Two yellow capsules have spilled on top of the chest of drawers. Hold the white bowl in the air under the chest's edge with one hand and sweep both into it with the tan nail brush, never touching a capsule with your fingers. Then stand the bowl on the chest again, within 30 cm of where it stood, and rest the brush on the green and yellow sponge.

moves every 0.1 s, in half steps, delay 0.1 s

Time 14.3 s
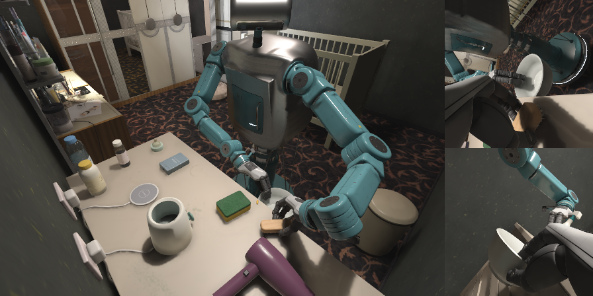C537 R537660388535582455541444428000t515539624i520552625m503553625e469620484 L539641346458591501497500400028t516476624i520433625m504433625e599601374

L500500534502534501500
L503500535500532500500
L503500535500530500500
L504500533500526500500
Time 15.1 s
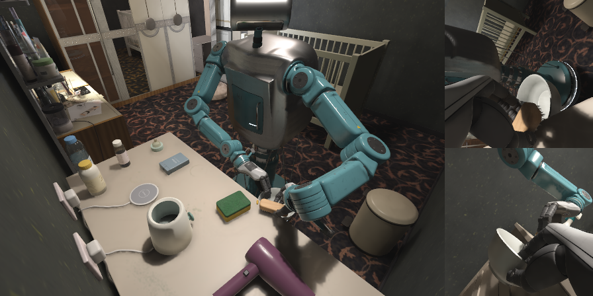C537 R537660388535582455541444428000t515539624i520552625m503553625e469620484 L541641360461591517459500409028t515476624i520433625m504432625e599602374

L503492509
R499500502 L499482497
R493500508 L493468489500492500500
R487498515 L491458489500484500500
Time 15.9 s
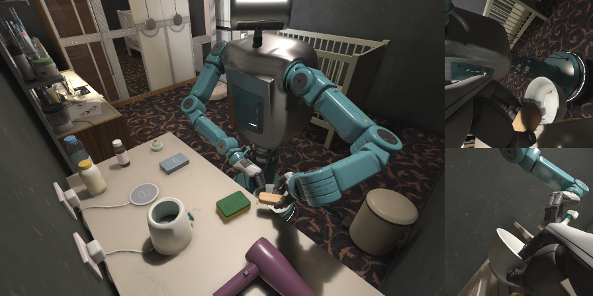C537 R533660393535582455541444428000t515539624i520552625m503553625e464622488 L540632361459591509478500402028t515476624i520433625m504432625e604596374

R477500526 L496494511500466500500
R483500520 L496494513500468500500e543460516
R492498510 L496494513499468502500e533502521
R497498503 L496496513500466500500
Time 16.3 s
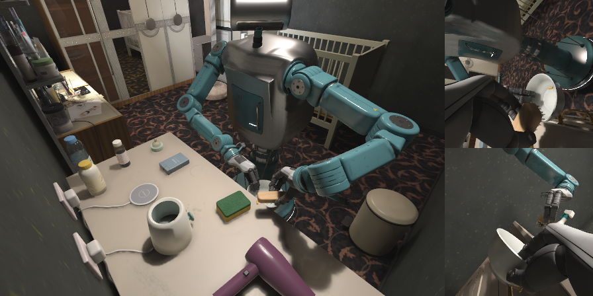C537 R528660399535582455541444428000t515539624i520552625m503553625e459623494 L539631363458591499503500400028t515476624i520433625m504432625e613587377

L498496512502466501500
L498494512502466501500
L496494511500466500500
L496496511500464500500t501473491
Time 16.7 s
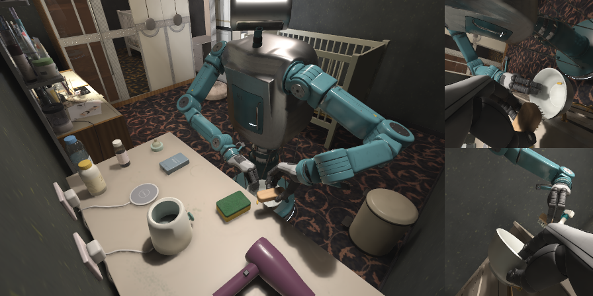C537 R528660399535582455541444428000t515539624i520552625m503553625e459623494 L538630366460591487531500405028t515476624i520433625m504432625e619599384

L496500511500466500500
L496504511500470500500
L497510509500480500500
L498516506500490500500
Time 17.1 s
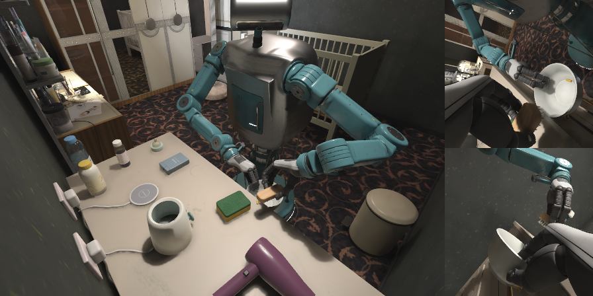C537 R528660399535582455541444428000t515539624i520552625m503553625e459622494 L537631368464591479550500414028t514476624i520433625m504432625e621605390

L499514502
L500506500
hold
hold
hold
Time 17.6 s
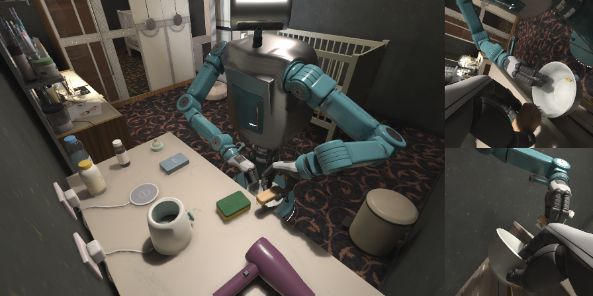C537 R528660399535582455541444428000t515539624i520552625m503553625e459623494 L537633368464591479551500414028t514476624i520433625m504432625e622606391

L499510502500496500500
Rt500525489m502490495 L501522504500490500500
L500532506500490500500
L498536506500492500500
Rm500492496 L494530513
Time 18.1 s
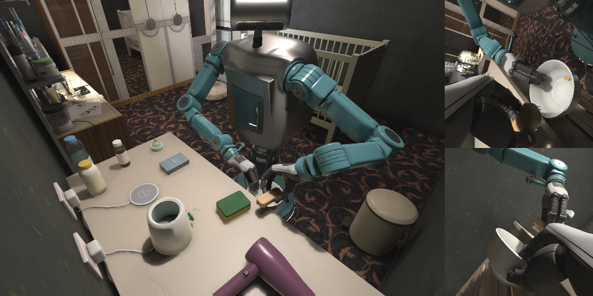C537 R528660399535582455541444428000t515539624i520552625m505553625e459623494 L537638368465591476556500417028t514476624i520433625m504432625e623609394

L490520518500502500500
L491508514499514502500
L494502506499524502500e492482479
L497500501500532500500t503473491
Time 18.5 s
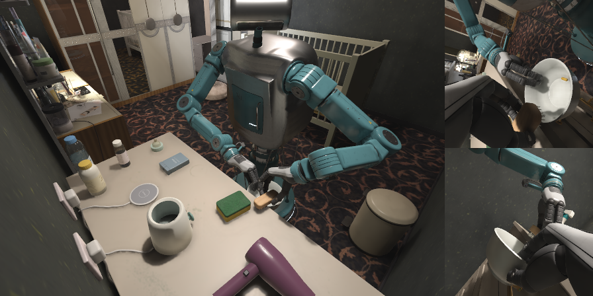C537 R528660399535582455541444428000t514539624i520552625m505553625e459623494 L535641371463590478552500414028t514476624i520433625m504432625e622609393

L500500500500536500500
L500500500500536500500
L498500499500536500500
Rt502526488 L496500499500536500500
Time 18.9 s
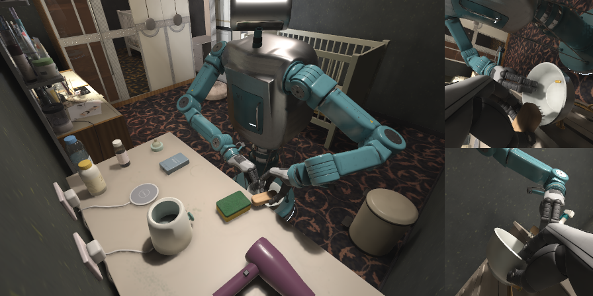C537 R528660399535582455541444428000t514539624i520552625m505553625e458623494 L535641372459590487531500405028t514476624i520433625m504432625e619605388

L495500496500534500500
L495500496500534500500
L494500498500536500500
L494500498498534499500
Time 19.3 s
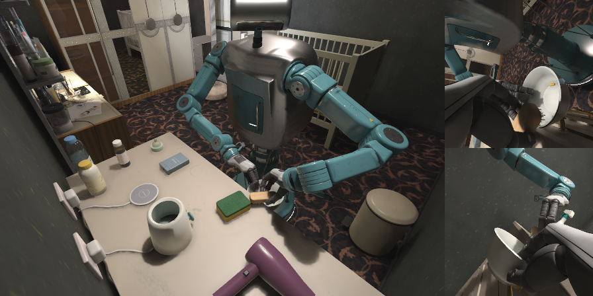C537 R528660399535582455541444428000t514539624i520552625m505553625e458623494 L534641372457590498506500400028t514476624i520433625m504432625e614599381

L494500500498532499500
L492500510500526500500
L493500521500518500500
L496500526
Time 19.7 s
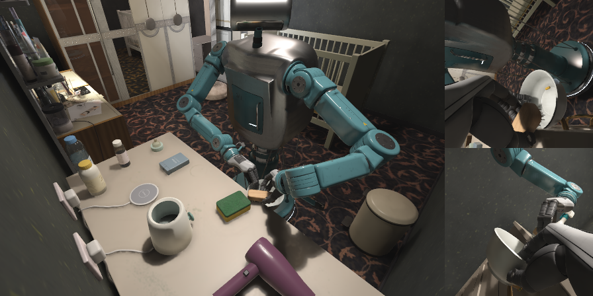C537 R528660399535582455541444428000t514539624i520552625m505553625e459623494 L532641373458590508481500402028t514476624i520433625m504432625e606602377

L496498524
L497490509
L497478495
L493458483500496500500
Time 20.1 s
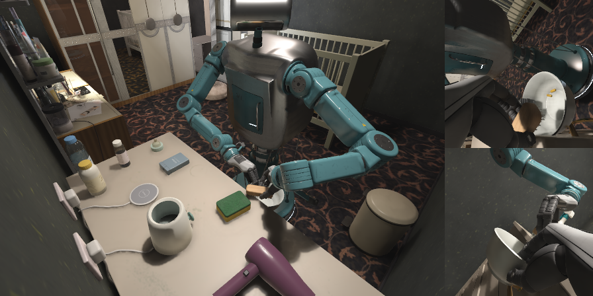C537 R528660399535582455541444428000t514539624i520552625m505553625e458623494 L532640376458590509479500402028t514476624i520433625m504432625e606602377

L489440477500492500500
L478420476502484501500
L471408478500476500500
L465406478500472500500
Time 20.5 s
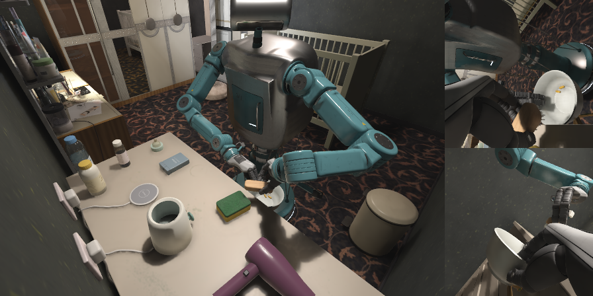C537 R528660399535582455541444428000t514539624i520552625m505553625e459623494 L528626372458590505488500401028t514476624i520433625m504432625e602599374

L463410479500468500500
Rt503526488 L459428478502464501500
L458448476502464501500
L456472475500464500500
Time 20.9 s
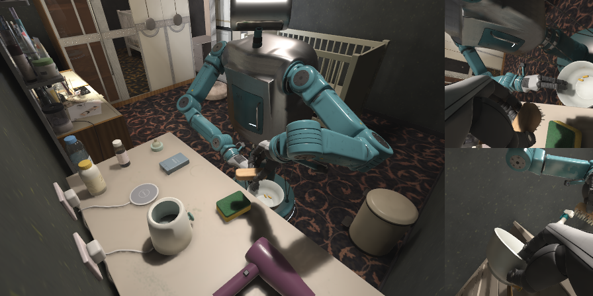C537 R528660399535582455541444428000t515539624i520552625m505553625e459623494 L520609367458591495512500401028t514476624i520433625m504432625e594596370

L456490475499464502500t504472491i500519494
L459508478499464502500
L463516479500468500500
L473516485500476500500e500500500
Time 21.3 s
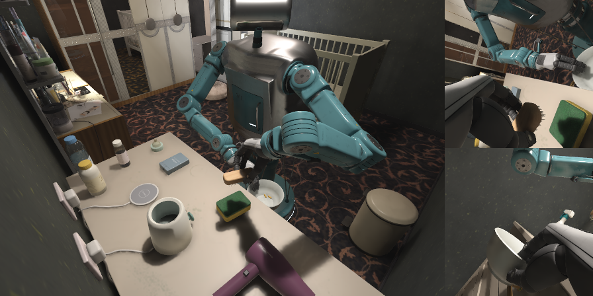C537 R528660399535582455541444428000t515539624i520552625m505553625e459623494 L512607362460591486534501406028t515476624i521433625m505432625e592597370

L482510490499484502500
L493504496
hold
L500500500
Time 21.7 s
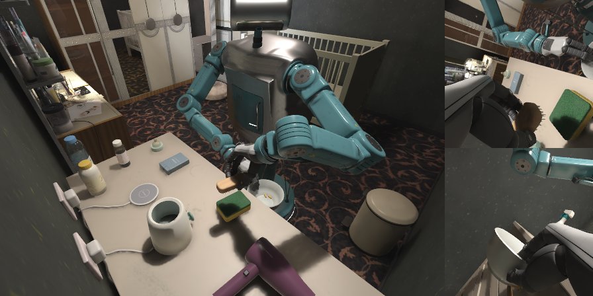C537 R528660399535582455541444428000t515539624i520552625m505553625e458623494 L508610359462591481546501411028t515476624i521433625m505432625e591597370

hold
hold
R506500506
R515496513
R521482520
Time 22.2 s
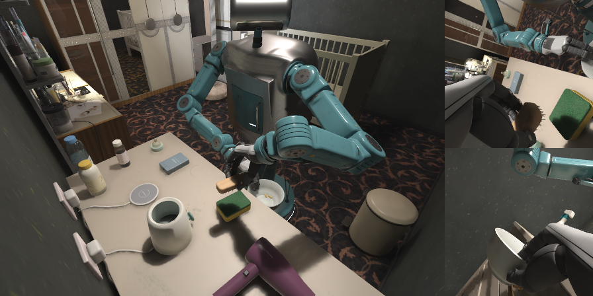C537 R529660399535582455541444428000t515539624i520552625m505553625e459623494 L508610359462591481546501411028t515476624i521433625m505432625e591597370

R520466521
R514444515
R506428506
R502418501t504526489m500491495
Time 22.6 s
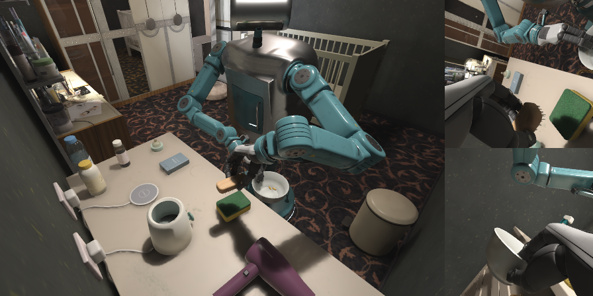C537 R533651403535582455541444428000t515539624i520552625m505553625e459625496 L508610359462591481546501411028t515476624i521433625m505432625e591597370

R497418501
R485420501
R466424501498504499500
R437438500500510500500
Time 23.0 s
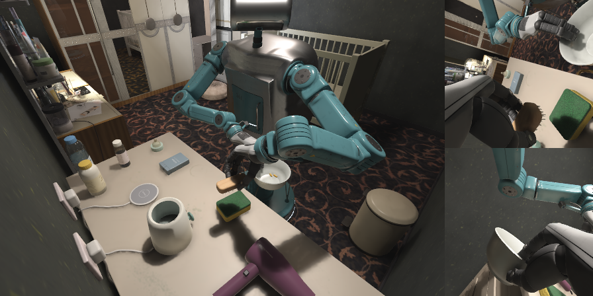C537 R530634403534582455541444428000t515539624i520552625m505553625e454617493 L508610359462590481546501411028t515476624i521433625m505432625e591597370

R413454501501514498500
R401468501501514498500
R401476501498514499500
R399488500500514500500
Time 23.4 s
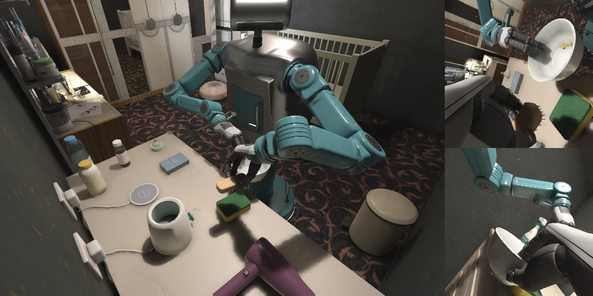C537 R512625403530582452533444424000t515539624i520552625m505553625e444609498 L508610359462591481546501411028t515476624i521433625m505432625e591597370

R401500501500514500500
R401512501500516500500
R405522502500514500500
R411528502500514500500
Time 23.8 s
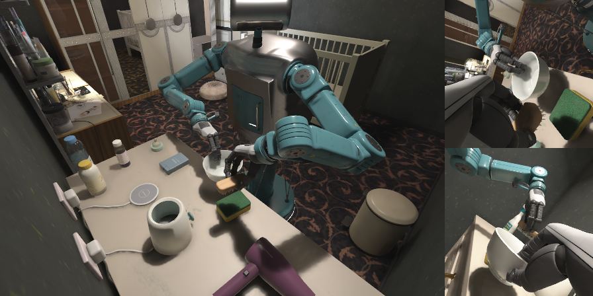C537 R488627404525583449524444421000t515539624i520552625m505553625e435604510 L508610359462591481546501411028t515476624i521433625m505432625e591597370

R418530500500512500500
R441536502500510500500
R464536501
R487532502
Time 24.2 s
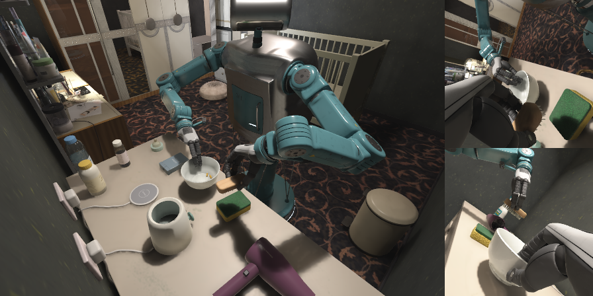C537 R475635404521583448518445419000t515539624i520552625m505553625e433604515 L508610359462591481546501411028t515476624i521433625m505432625e591597370

R496522501
R500512500
hold
hold
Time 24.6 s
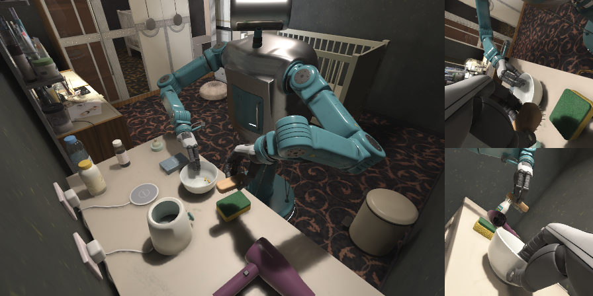C537 R475638404521583448519445419000t515539624i520552625m505553625e434605515 L508610359462591481546501411028t515476624i521433625m505432625e591597370

R500500500t502520492i500485493m500494497 L501508504
Rt501507498i500495498m500498499 L501520509500498500500
Rt500499500i499500500m500501500 L501540515500496500500
Rt500499500i499501500 L502556520500496500500
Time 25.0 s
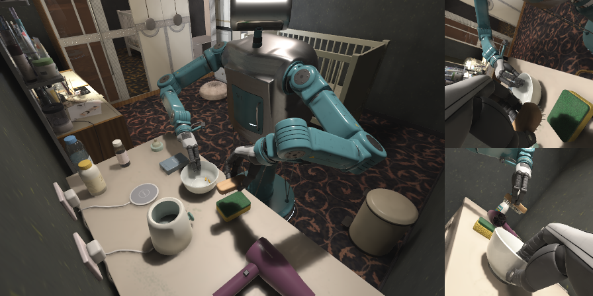C537 R475638404521583448519444419000t516539624i521553626m505554625e434605515 L508613360462591481547500412028t515476624i521433625m505432625e593597370

Rt500498500i499502500m500501500 L502568526500494500500
Rt500498500m500502500 L504572527500494500500
Rt500495500i499508500m500506500 L502560520500496500500
Rt500489500i500512500m500511500 L501546509
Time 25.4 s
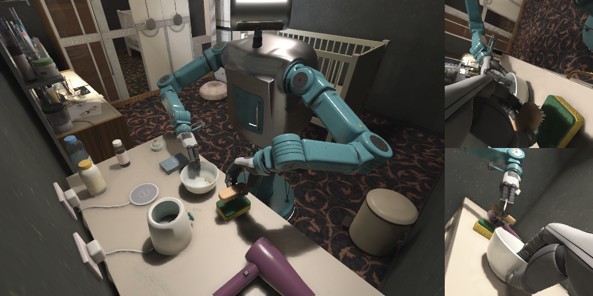C537 R475638404521583448519444419007t515535624i519557626m505557625e434605515 L509628366463591479550500414028t515476624i521433625m505432625e600601374

Rt500489500i501513500m500512500 L501532504
Rm499508500 L499522502
Rm499504500 L500512500
hold
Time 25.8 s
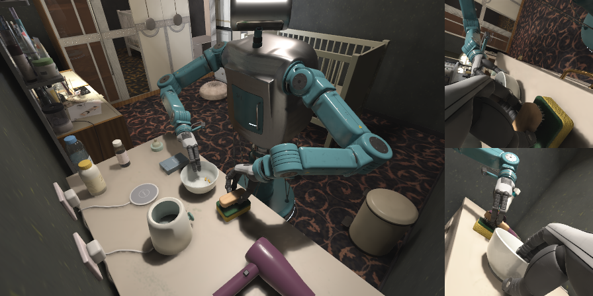C537 R475638404521583448519444419029t515525624i520569626m504568625e434605515 L509633366463591479550500414028t515476624i521433625m505432625e601603375

Ri501500500
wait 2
R498492506t500496500i500504500m500505500 Lt502486497i500510498m500505499
R496480511t500490500i500510500m500510500 Lt501500500i500501500m500501500
R491464520t500485500i500515500m500515500 Lt500501500i500499500m500499500
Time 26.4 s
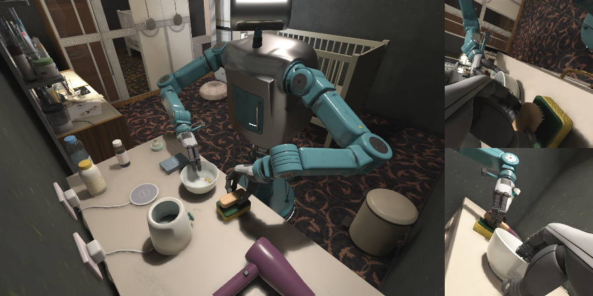C537 R474637405521583448518444419034t515522624i521572626m504572626e433604516 L509633366463591479550500414029t515476624i521433626m505432626e601603375

R488454530t500485500i500514500m500514500 Lt500501500i500498500m500498500
R486446537502502501500 Lt500501500i500498500m500497500
R486442542501502503500 Lt500502500i500498500m500497500
R487436553503504503500 Lt500508500i500492500m500492500
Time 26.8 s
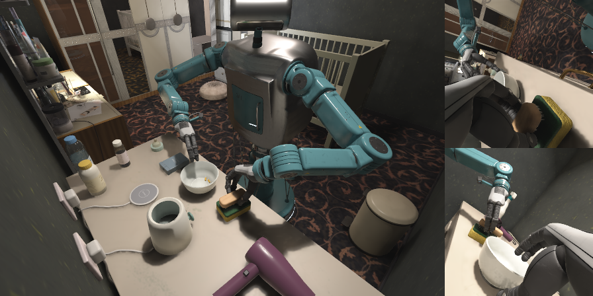C537 R472627411520583448518445419065t515507625i521587626m504587626e429598524 L509634366463591479550500414034t515479624i521430626m505429626e601603375

R486432563506506506500 L500498500t500512500i500487500m500488500
R485432571508508507500 L499488502t500514500i500484500m500485500
R485432571508508507500 L500476500
R485438565506508506500 L502458501
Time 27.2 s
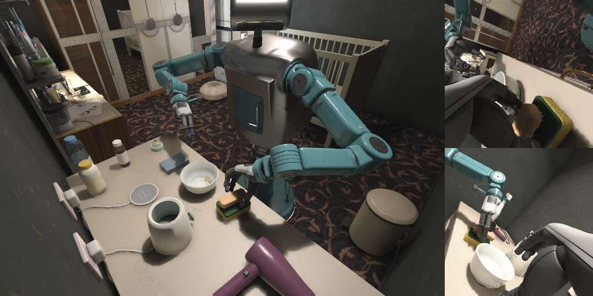C537 R468612425514586451516449416067t515506624i521587626m504588626e426588536 L509632366463591479550500414061t515491625i521415626m504415626e601602375

R488448555506506506500 L506442500
R492464537504504506500 L521428499
R494476523503502503500 L537418497
L545414498
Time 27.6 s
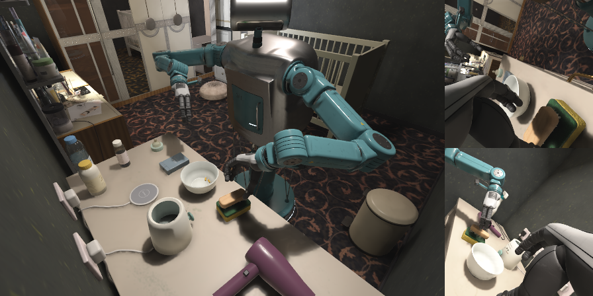C537 R466603435508588453515452413067t515506624i521587626m504588626e425581542 L511621366463591479550500414068t515495624i521412626m504412626e602598374

L549414499
R500500500 L544422500e532440504
L540434500e525452506
R500500500 L528452499
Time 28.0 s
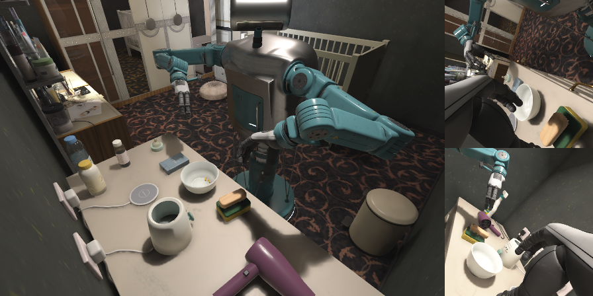C537 R466602436508588454515453413067t515506624i521587626m504588626e425580544 L522601366463591479550500414068t515495624i521412626m504412626e610584374

L517472499
L509488499
hold
L500500500
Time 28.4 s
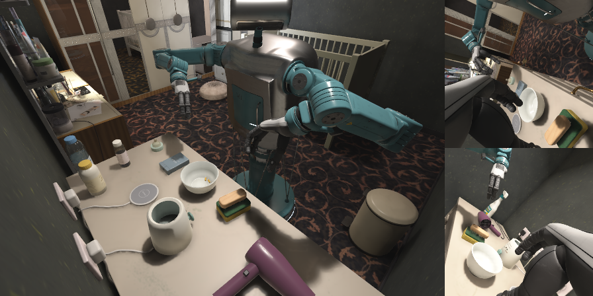C537 R466602436508588454515453413067t515506624i521587626m504588626e425580544 L525596366463591479550500414068t515495624i521412626m504412626e611583375

hold
hold
hold
hold
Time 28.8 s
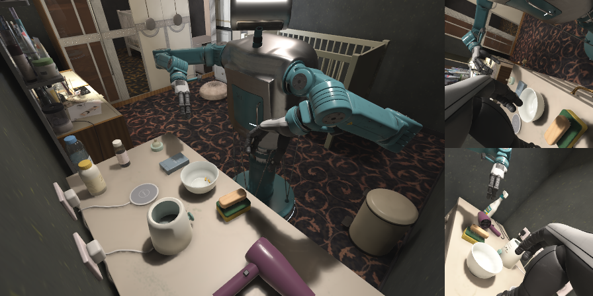C537 R466602436508588454515453413067t515506624i521587626m504588626e425580544 L525596366463591479550500414068t515495624i521412626m504412626e611583375

hold
hold
hold
